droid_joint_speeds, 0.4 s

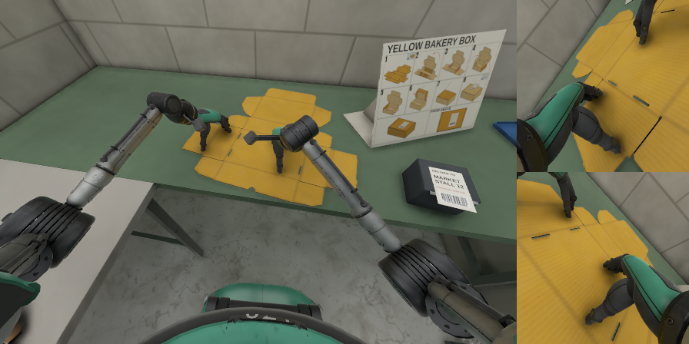R joints 36 12 -39 100 6 -80 35, 543 -23 15, 4 2 -100, 99 13 4, 96, tips 14 -13 123, 21 106 124, 4 107 125, -13 107 122, -28 104 102. L joints 44 34 -31 84 54 -63 -16, 608 191 14, 4 -1 -100, -80 59 -4, 96, tips 15 14 122, 21 -106 124, 4 -105 125, -12 -107 122, -28 -104 102. Torso joints 232. Base. Head 4 46. Camera 133 5 474, 59 5 -81, 7 -100 -1

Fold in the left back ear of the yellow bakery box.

[-0.02, 0.01, -0.01, 0.08, -0.03, -0.04, 0.02, 0.00, 0.002, -0.001, 0.000, 0.000, 0.000, 0.000, 0.000, 0.000, 0.000, 0.000, 0.000, 0.000, 0.000, 0.000, 0.000, -0.05, 0.05, 0.02, 0.10, 0.00, -0.01, 0.04, 0.00, 0.001, -0.004, 0.001, 0.000, 0.000, 0.000, 0.000, 0.000, 0.000, 0.000, 0.000, 0.000, 0.000, 0.000, 0.000, -0.001, -0.064, 0.015, -0.028, 0.00, 0.00]
